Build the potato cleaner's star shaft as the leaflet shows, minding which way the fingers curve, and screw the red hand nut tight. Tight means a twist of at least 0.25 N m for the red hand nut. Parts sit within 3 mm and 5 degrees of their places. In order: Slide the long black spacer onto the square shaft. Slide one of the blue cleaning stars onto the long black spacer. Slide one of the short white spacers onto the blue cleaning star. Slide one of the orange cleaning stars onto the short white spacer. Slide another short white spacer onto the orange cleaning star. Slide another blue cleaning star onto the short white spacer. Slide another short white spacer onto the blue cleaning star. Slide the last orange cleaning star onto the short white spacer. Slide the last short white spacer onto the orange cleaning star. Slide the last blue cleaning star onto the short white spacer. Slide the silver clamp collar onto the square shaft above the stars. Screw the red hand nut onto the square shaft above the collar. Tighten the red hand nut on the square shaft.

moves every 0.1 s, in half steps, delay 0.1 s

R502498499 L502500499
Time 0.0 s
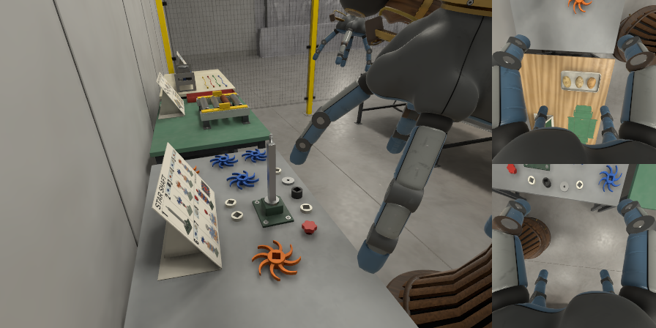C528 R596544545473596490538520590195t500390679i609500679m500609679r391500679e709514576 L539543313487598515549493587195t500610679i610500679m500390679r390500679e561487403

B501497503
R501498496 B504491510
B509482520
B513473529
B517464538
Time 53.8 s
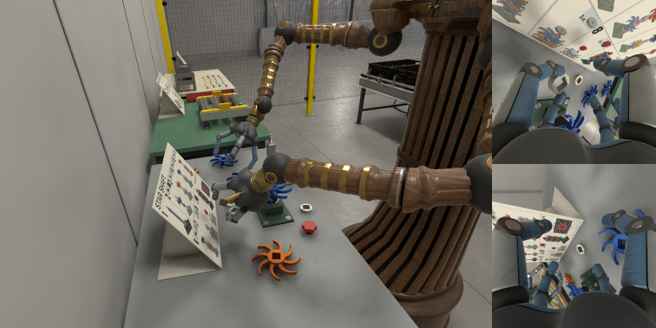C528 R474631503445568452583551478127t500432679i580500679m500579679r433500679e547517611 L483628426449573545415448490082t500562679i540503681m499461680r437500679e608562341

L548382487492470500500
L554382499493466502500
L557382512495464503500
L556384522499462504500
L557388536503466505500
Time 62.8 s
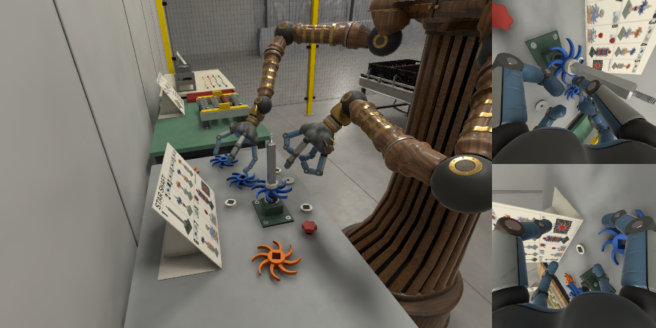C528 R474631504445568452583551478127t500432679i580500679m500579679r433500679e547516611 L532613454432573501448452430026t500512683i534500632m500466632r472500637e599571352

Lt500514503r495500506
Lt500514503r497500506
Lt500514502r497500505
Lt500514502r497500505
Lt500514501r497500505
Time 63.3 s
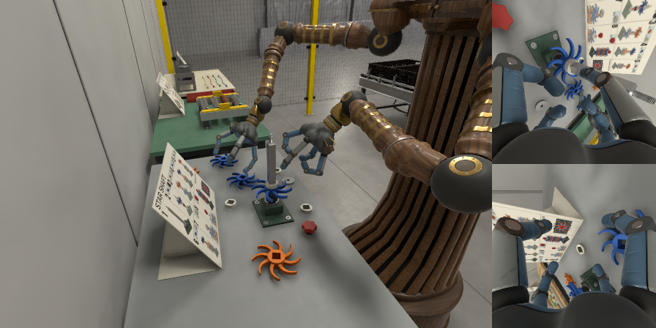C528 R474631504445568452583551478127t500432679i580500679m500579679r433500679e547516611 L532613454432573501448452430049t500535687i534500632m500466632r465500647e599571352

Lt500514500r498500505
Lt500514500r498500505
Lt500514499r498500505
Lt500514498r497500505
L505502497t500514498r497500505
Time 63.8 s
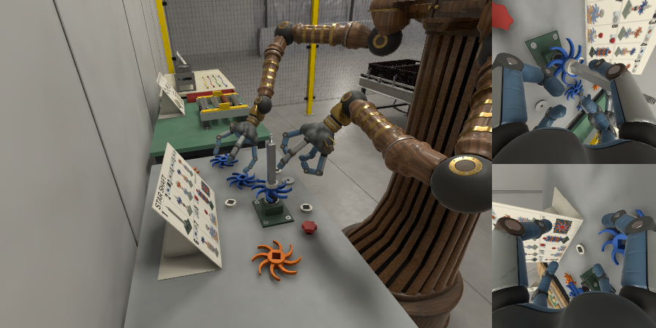C528 R474631504445568452583551478127t500432679i580500679m500579679r433500679e547516611 L532613454432573501448452430072t500557687i534500632m500466632r461500655e599571352

L517510488t500513497r497500505
L533522475500500498500t500513497r496500504
L540540452499500494500t500511496r496500504
L538552429500500490500t500504497r496500504
L524558407501498486500t500498498r497500504
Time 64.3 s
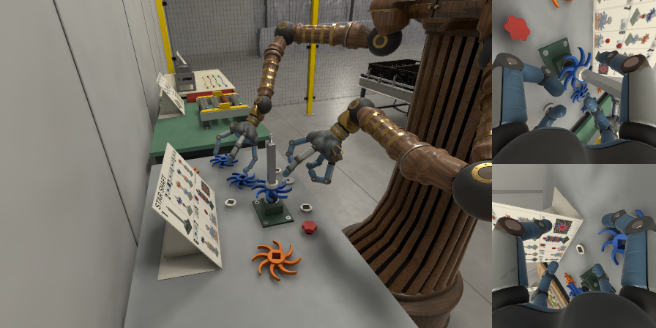C528 R474631504445568451583551478127t500432679i580500679m500579679r433500679e547517611 L539622444435576500446454430090t500576682i534500632m500466632r455500662e611571343

L508560391500498484500t500494498r496500504
L491558385498500481500t500493498r496500504
L478554386501500480500t500495498r496500504
L469552388501498478500r496500504
L466550391501498480500r496500504
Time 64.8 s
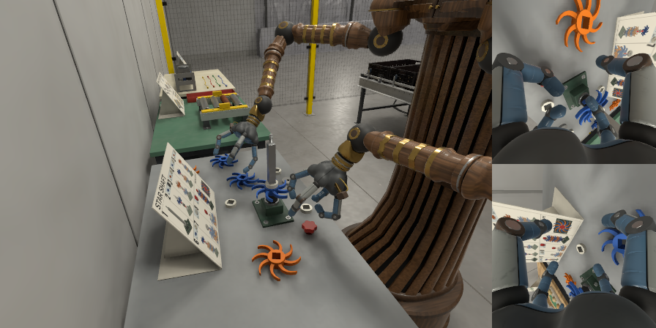C528 R474631503445568452583551478127t500432679i580500679m500579679r433500679e547517611 L536638414449586499440464429082t500567679i534500632m500466632r449500669e630559329

L466544401499500485500r496500503
L471538415500500490500r495500503
L480528438500500492500r495500503
L487518458r495500503
L496510483499498498500r495500503
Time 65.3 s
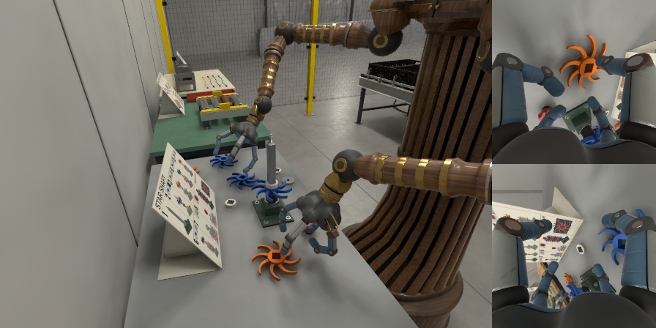C528 R474631503445568452583551478127t500432679i580500679m500579679r433500679e547516611 L529648393458591500436470429082t500567679i534500632m500466632r442500674e632552326

L501502496r495500503
L501498502500500500500r495500503
Lr495500502
Lr496500502
hold
hold
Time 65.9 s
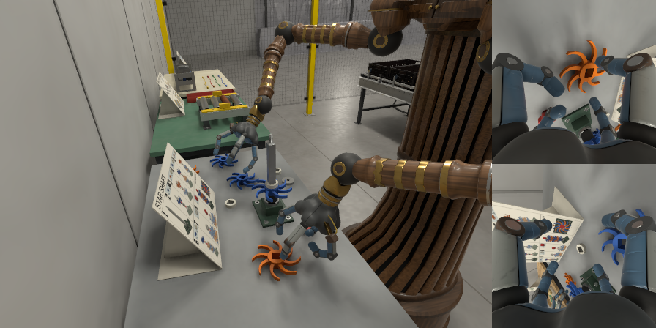C528 R474631503445568452583551478127t500432679i580500679m500579679r433500679e547516611 L529649393458591499437470429082t500567679i534500632m500466632r432500679e632552326

L501498502
hold
L501498502
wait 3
L489520502
L477542501
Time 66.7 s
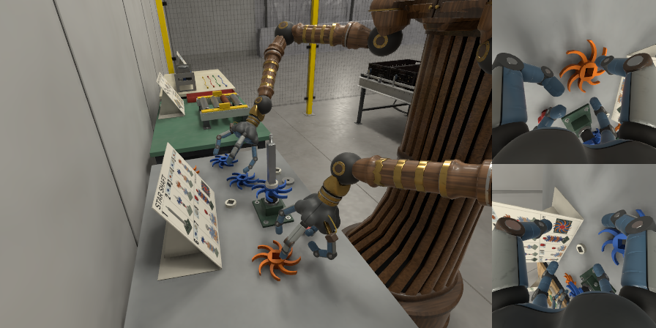C528 R474631503445568452583551478127t500432679i580500679m500579679r433500679e547516611 L528650393458591499436470429082t500567679i534500632m500466632r432500679e631553327

L480554499
L490552498
L500546500
L502534500
L502518500
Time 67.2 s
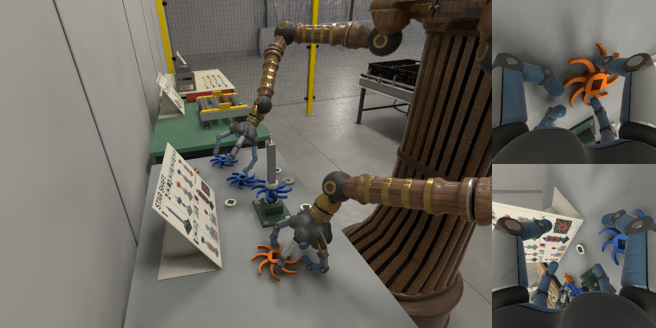C528 R474631503445568452583551478127t500432679i580500679m500579679r433500679e547516611 L525664393459591499436471429082t500567679i534500632m500466632r432500679e629561331

hold
L502498500
hold
Lt500486500r513500500
Lt500485500
Lt500484500r513500500
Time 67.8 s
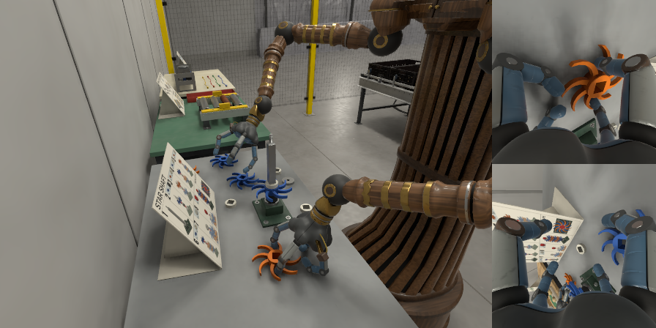C528 R474631503445568452583551478127t500432679i580500679m500579679r433500679e547516611 L525664393458591499437470429071t500557679i534500632m500466632r441500679e629562331

Lt500485499r513501499
Lt500485498r515502498
Lt500487497r517504496
Lt500491496r517508496
Lt500495496r517512496
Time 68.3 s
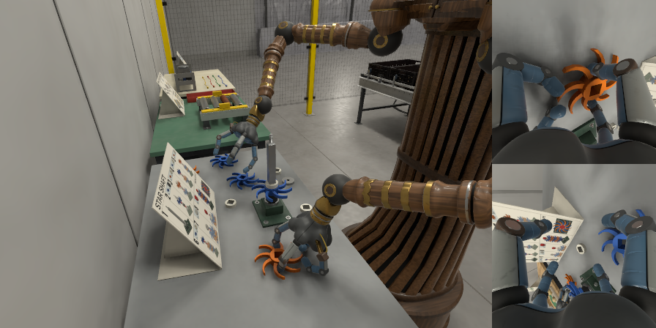C528 R474631503445568452583551478127t500432679i580500679m500579679r433500679e547517611 L525664393458591499437470429063t500548679i534500632m500466632r445496680e629562331

Lt500499496
hold
hold
L502478499500498502500
L500452500
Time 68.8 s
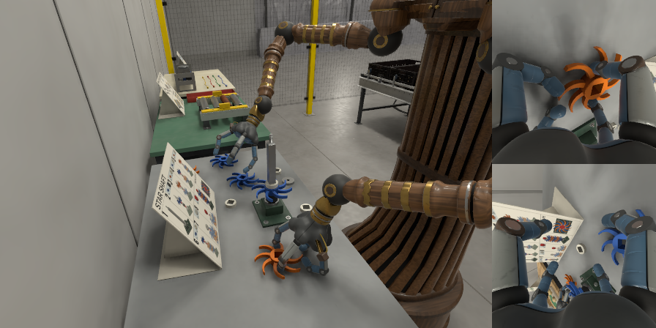C528 R474631503445568452583551478127t500432679i580500679m500579679r433500679e547517611 L525663393458591499437470428068t500554677i534500632m500466632r447499680e629562330

L498424508500496500500
L496402516500494500500
L494384523500492500500
L492376533500492500500
L490374543500490500500
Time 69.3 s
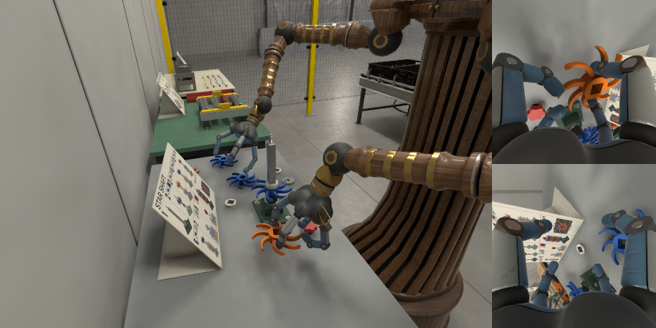C528 R474631503445568452583551478127t500432679i580500679m500579679r433500679e547517611 L524636397457590497442470425069t500554677i534500632m500466632r448499680e626548328

L488374549500488498500
L487376553500488498500
L486380558500488500500
L488384567500488500500e427438532
L489386573500488500500
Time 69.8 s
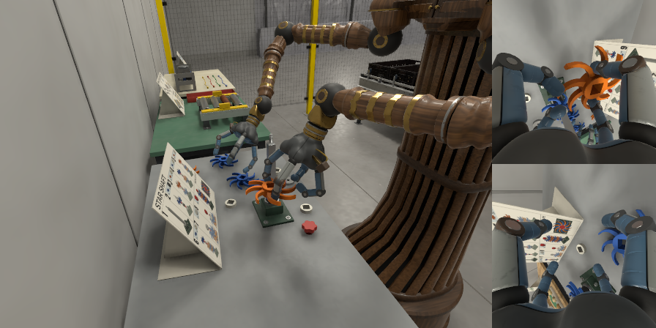C528 R474631503445568452583551478127t500432679i580500679m500579679r433500679e547517611 L520604412458591492451470418069t500554677i534500632m500466632r448499680e610533333

L489390582500488500500
L491398590500488500500
L494412601500488500500e409448573
L498426611500490500500e408450585
L502448620500490500500e407466597
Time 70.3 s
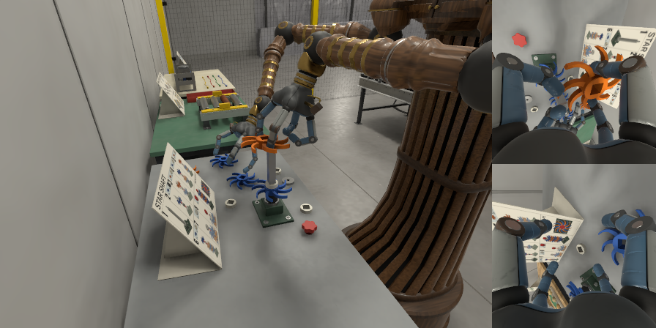C528 R474631503445568452583551478127t500432679i580500679m500579679r433500679e547516611 L518578437460591488460470413069t500554677i534500632m500466632r448499680e587517350

L507470625500492500500e412480602
L509490615500494500500
L512506597
L512512571
L510510546
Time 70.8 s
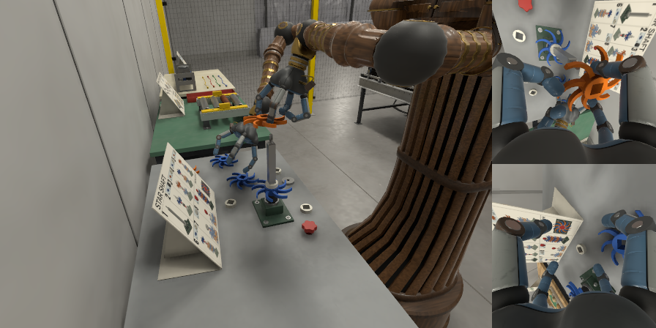C528 R474631504445568452583551478127t500432679i580500679m500579679r433500679e547516611 L520576465461591485465470411069t500554677i534500632m500466632r448499680e569515374

L507506520
hold
L502498499
hold
hold
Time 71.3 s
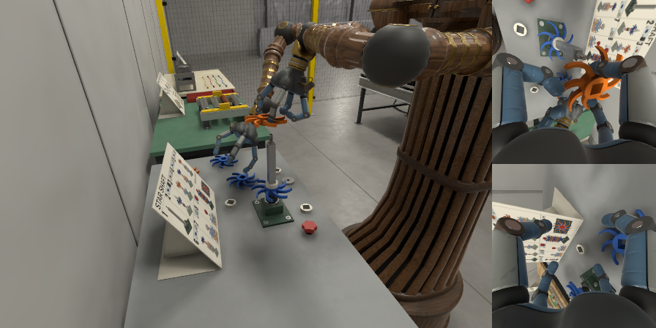C528 R474631504445568452583551478127t500432679i580500679m500579679r433500679e547516611 L520577468461591485464470411069t500554677i534500632m500466632r448499680e567516376

hold
L505498497
L505498495500498502500
hold
L502498499500500500500
hold
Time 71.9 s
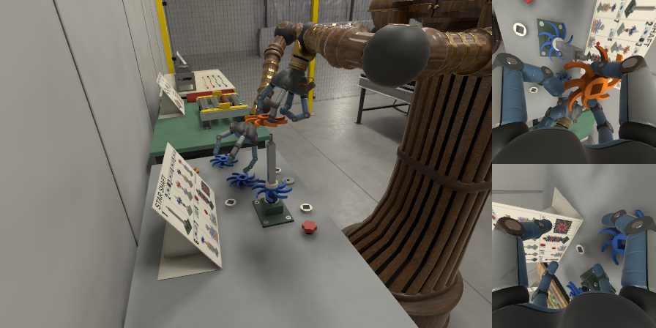C528 R474631504445568452583551478127t500432679i580500679m500579679r433500679e547516611 L520577468460590485465470411069t500554677i534500632m500466632r448499680e567516376

hold
L509498478502502500500
L519498455e528500451
L521502445504504499500
L519510453507506498500
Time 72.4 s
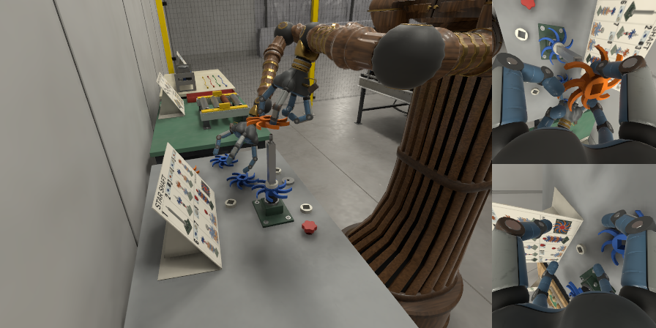C528 R474631504445568451583551478127t500432679i580500679m500579679r433500679e547516611 L523578461460591487463472411069t500554677i534500632m500466632r448499680e572517368

L511522470507506498500
L505530489505504497500
L502532499502502499500
L502532499
L504528499
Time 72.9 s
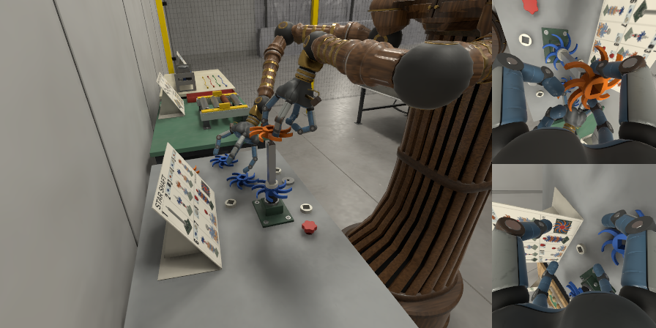C528 R474631504445568452583551478127t500432679i580500679m500579679r433500679e547516611 L524586457462592492460476412069t500554677i534500632m500466632r448499680e576524362

L504526499
L502524499
L502522499e500510500
L502526499e500512500
L502536499e502522499
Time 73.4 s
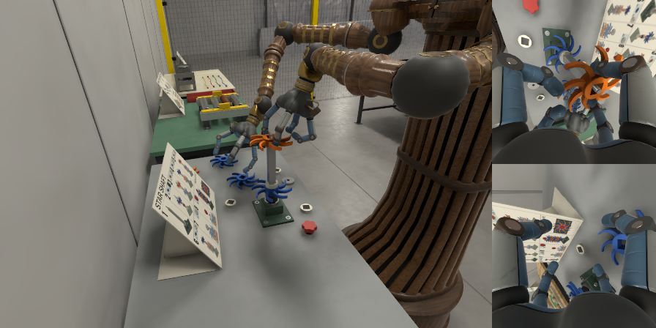C528 R474631504445568452583551478127t500432679i580500679m500579679r433500679e547517611 L524594457462592492460476412069t500554677i534500632m500466632r448499680e576527362

L502554499e502536499
L502572499e501544502
L502588499t500497503r499501499e504554501
L502586499t500495504r499502498e506550501
L502586499t500493504r499503498e506548501
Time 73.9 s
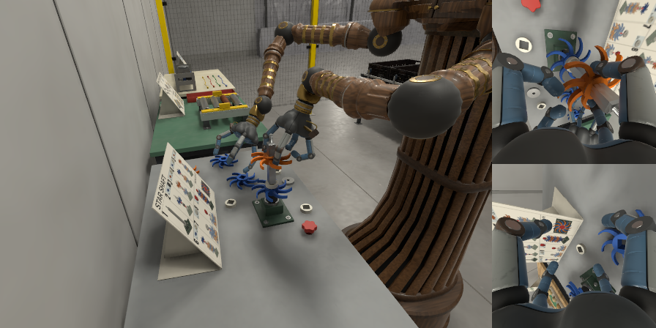C528 R474631504445568452583551478127t500432679i580500679m500579679r433500679e547516611 L524614457462592492460476412068t500553680i534500632m500466632r446498679e577539362

L502584499t500493502r501505498
L502568500t500494499r503507499
L502546500t500496496r507509499
L500524498
hold
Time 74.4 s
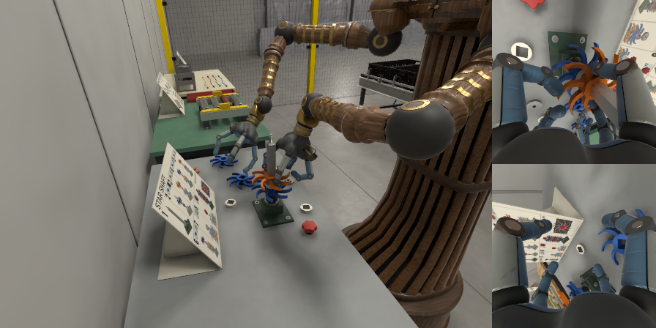C528 R474631503445568452583551478127t500432679i580500679m500579679r433500679e547516611 L524629457462592492460476412066t500552680i534500632m500466632r445499678e578547363

hold
hold
Lt500520499i494500502m500506502r487500500
Lt500521500
Lt500524500i504500506m500496506r485499501
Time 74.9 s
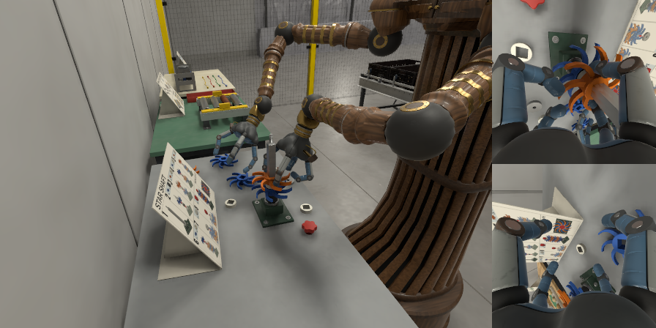C528 R474631504445568452583551478127t500432679i580500679m500579679r433500679e547517611 L525630457462592492460476412072t500561678i530500634m500470634r439498678e578548364

Lt500527499i508500507m500493507r484501500
Lt500529499i508500507m500493507r485502499
Lt500530498i505500506m500496506r494502499
Lt500528499i503500505m500497505r505500500
Lt500526500i502500505m500497505r509499500
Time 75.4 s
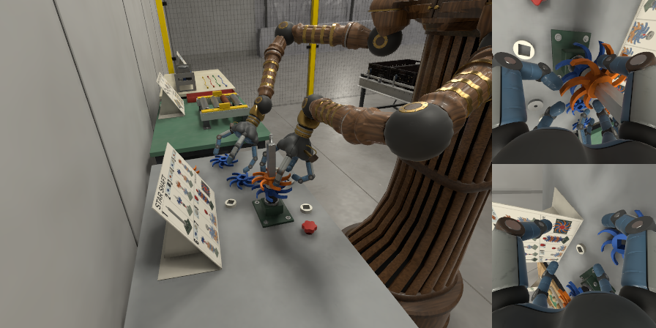C528 R474631504445568452583551478127t500432679i580500679m500579679r433500679e547516611 L526630459462592493460477411089t500570678i539500644m500461644r425500678e578549364

Lt500522501i502500505m500497505r508499500
Lt500518502i502500505m500497505
Lt500515502i503500505m500498505
Lt500514501i503500505m500497505
Rt500505500i487500500m500485500r505500500 L492498490500502500500t500514500i503500505m500497505
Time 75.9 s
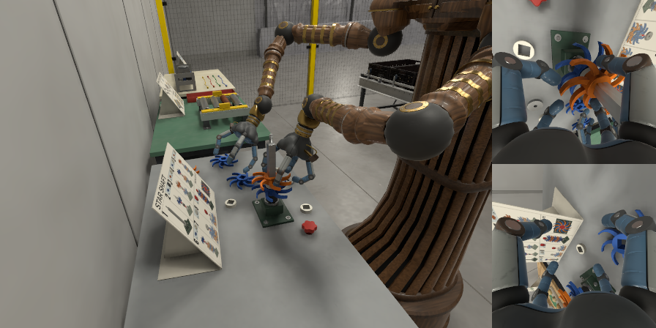C528 R474631504445568452583551478127t500432679i580500679m500579679r433500679e547516610 L525630458462592492460476411090t500567680i543500652m500457652r432499678e578549364

Ri483500500m500484500 Lt500514499i503500504m500497504
Ri484500500m500485500 Lt500515499i504500504m500497504
Ri486500500m500487500 Li504500504m500497504
Ri487500499m500488500 Li503500504m500497504
Rm500491500 Li503500504m500496504
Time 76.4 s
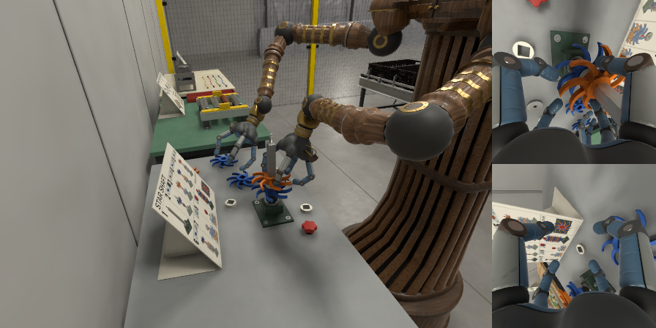C528 R474631504445568451583551478100t500437679i557500679m500557679r438500679e547517610 L525630458462592492460476411095t500567678i549500659m500452659r432499678e578549364

Li503500504m500496504
Li504500504m500496504
Li504500504m500496504
Li504500504m500496504
Li504500504m500496504
Li504500503m500496503
Li505500503m500496503
R503500497 L496494493i505500503m500495503
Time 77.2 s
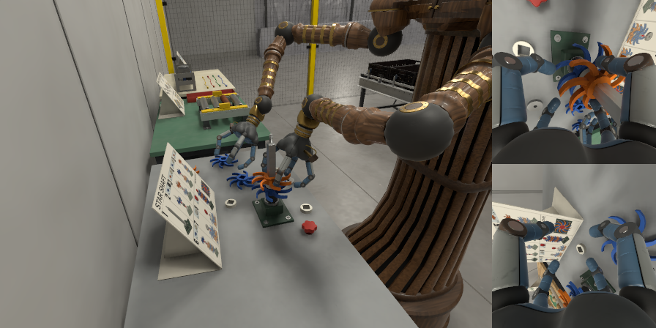C528 R474631504445568452583551478096t500437679i552500678m500553679r438500679e547516610 L525630458462592492460476411105t500567678i558500669m500442668r432499678e578549364

R509506481 L501480496i505500503m500495503
R516512461 L507464498t500514500i505500503m500495503
R524520436 L509458498500502502500i505500503m500495503
R529528421 L513462497t500510499i505500503m500495503
R530530417502498500500 L535470500499502504500i505500503m500495503r501501501
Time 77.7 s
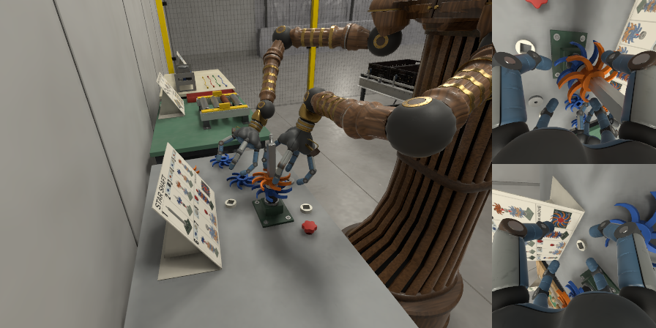C528 R478636491446568451583551478096t500437679i552500678m500553679r438500679e542523603 L527623458462592493460476412127t500581678i567500674m500434674r432499678e578545363

R528526425 L559476496497504505500i505500502m500495502e507488487
R525520440 L569480478496504507500i505500502m500495502e519484472
R518514459 L567482452496504509500i505500502m500495502e536480453
R509506480 L548484419495504513500i505500502m500495502
R504500493 L526486391494506515500i505501502m500495502
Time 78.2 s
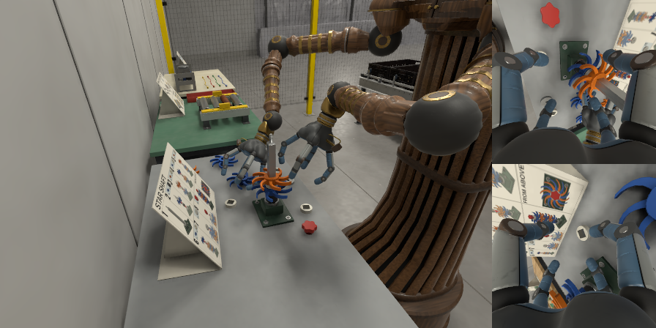C528 R483641477446569452583551479096t500437679i552500678m500553679r438500679e538531593 L541617448453588491459470414137t500582678i575499678m500425677r433500679e586541352

L503492375494506517500i504501501m500495502
L486494371491506519500
L471496372491506519500i501500500e611454424
L461498373493506519500
L452498375493506519500
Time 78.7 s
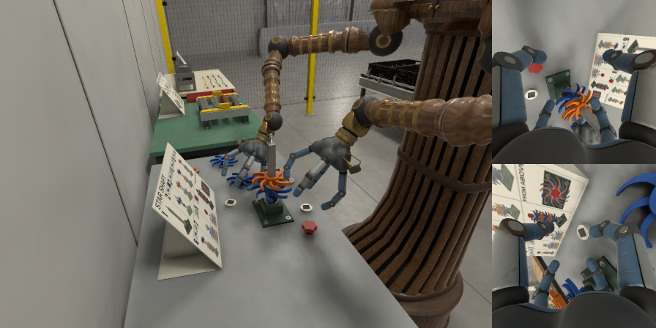C528 R483641477446569451583551479096t500437679i552500678m500553679r438500679e538531593 L536616413438578489460457419142t500582678i579500679m500420679r433500679e617530329

L446498380494506517500
L448498393495504513500
L452498410496504509500
L460498435499502506500
L471498458
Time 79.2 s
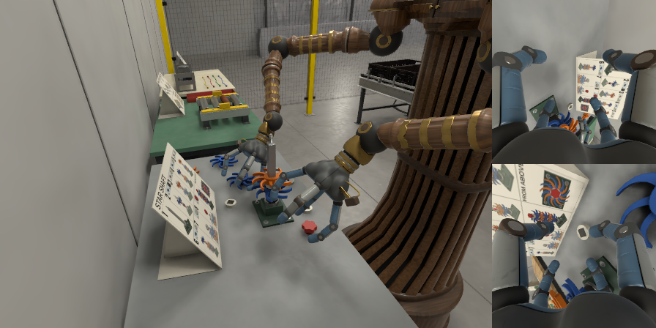C528 R483641477446569452583551479096t500437679i552500678m500553679r438500679e538531593 L522616386430571489461450423142t500582678i579500679m500420679r433500679e634524322

L486498480
hold
hold
hold
hold
hold
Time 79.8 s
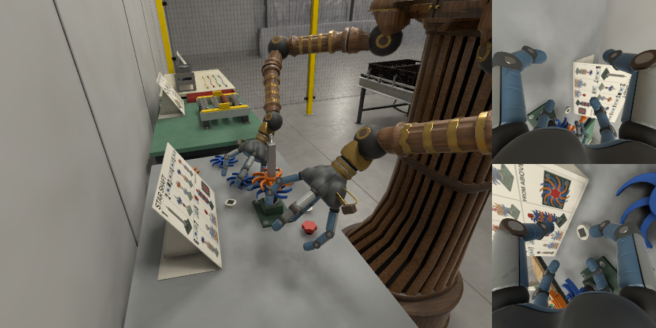C528 R483641477446569452583551480096t500437679i552500678m500553679r438500679e538531593 L520616384430571489462450422142t500582678i579500679m500420679r433500679e635524322

R501498502 L499498504
R501498504 L499498506
hold
hold
hold
R491510487
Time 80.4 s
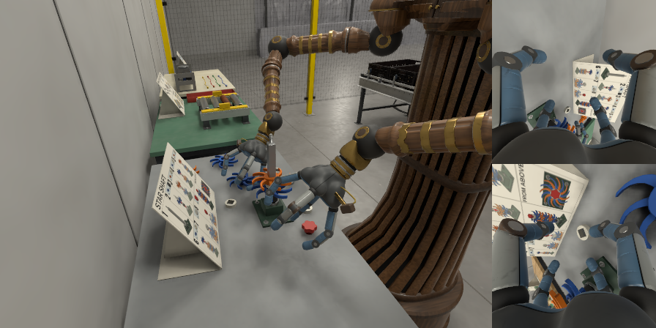C528 R483641477446569452583551479096t500437679i552500678m500553679r438500679e538531594 L520616384430571489462450422142t500582678i579500679m500420679r433500679e634524322

R477522474
R467532465500500502500
R465534465
R471534468
R475528475
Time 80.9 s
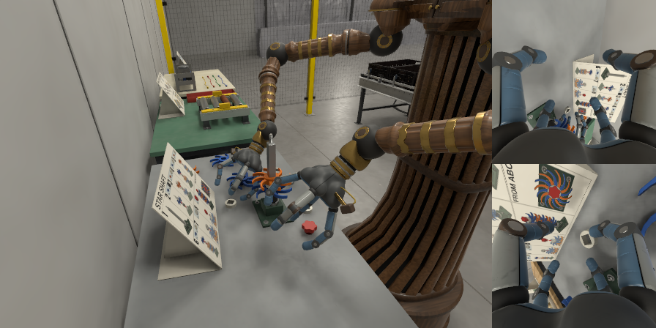C528 R475650468446568451583552480096t500437679i552500678m500553679r438500679e534538583 L520616384430571489462450422142t500582678i579500679m500420679r433500679e634524322

R481524483
R486520488
R493510494
hold
hold
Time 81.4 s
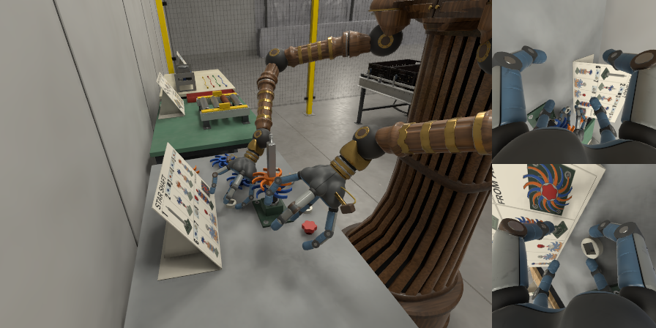C528 R471654465445568451583552479096t500437679i552500678m500553679r438500679e534542579 L520616384430571489462450422142t500582678i579500679m500420679r433500679e634524322

hold
Ri492500501m500490500
Rm500491501
Ri491500501m500491501
Ri490500500m500491500
Ri490500499m500491499
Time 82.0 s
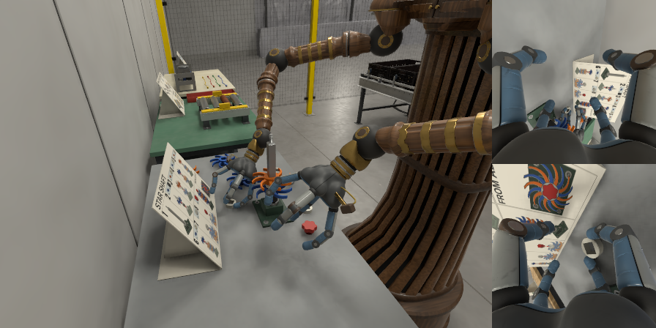C528 R471654465445568451583552479087t500437679i544500680m500544680r438500679e534543579 L520616384430571489462450422142t500582678i579500679m500420679r433500679e635524322

Ri488501498m501487497
Ri486504496m503486496
Ri485507495m506485494
Ri485511494m510486494
Ri487512494m512487494
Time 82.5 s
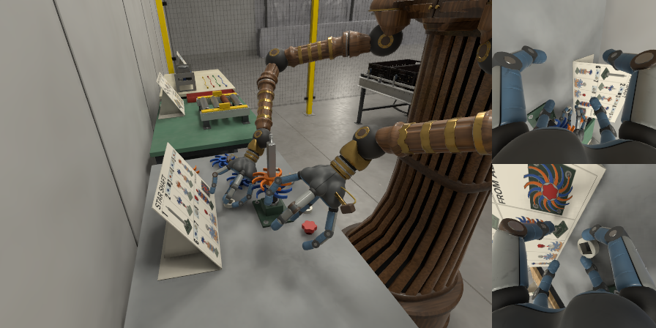C528 R471654465445568451583552479080t500437679i538496680m496537679r438500679e534543579 L520616384430571489462450422142t500582678i579500679m500420679r433500679e635524322

Ri488512495
hold
R501496502
R501484502
R499468506
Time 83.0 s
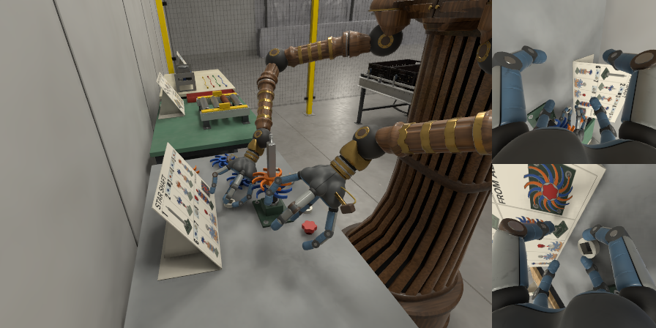C528 R471654465445568451583552479081t500437679i539497680m497538679r438500679e533541579 L520616384430571489462450422142t500582678i579500679m500420679r433500679e635524322

R490452516
R482436524500502500500
R481412528500512500500e495414503
R482388524500522500500
R492372508500530500500
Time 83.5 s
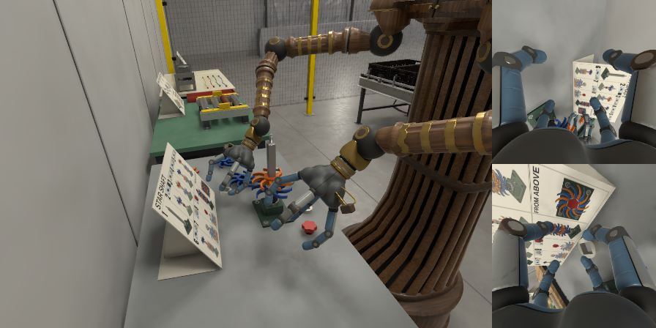C528 R467636471442568455581552474081t500437679i539497680m497538679r438500679e533522582 L520616384430571489462450422142t500582678i579500679m500420679r433500679e635524322

R505366495500536500500
R520364476500542500500
R529368464502546499500e496410423
R543378451502546499500e495418400
R554384439502546500500e497436386
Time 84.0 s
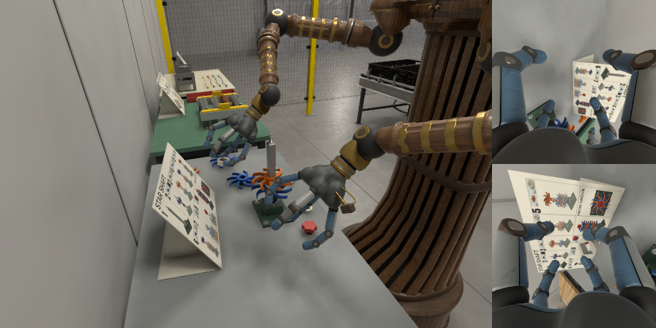C528 R470601467430568478567551446081t500437679i539497680m497538679r438500679e533497568 L520616384430571489462450422142t500582678i579500679m500420679r433500679e634524322

R564394431502548500500e499450374
R572404425502548500500e501470367
R579416418502544500500e497512368
R586432416502542499500
R584454424502536499500
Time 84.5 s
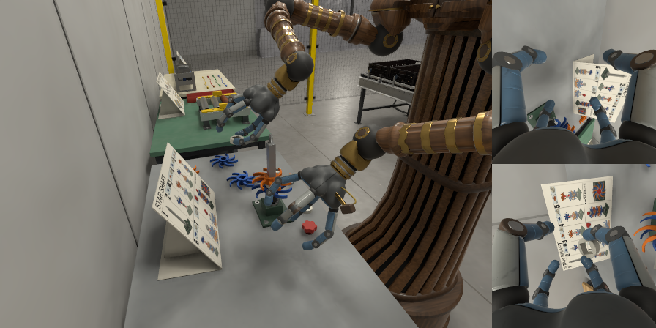C528 R489575447428568508540551424081t500437679i539497680m497538679r438500679e533492536 L520616384430571489462450422142t500582678i579500679m500420679r433500679e634524322

R580468431502528500500e521506380
R564484448502518500500e523498405
R545492466501512502500e520494433
R524496487
R508498500500502500500
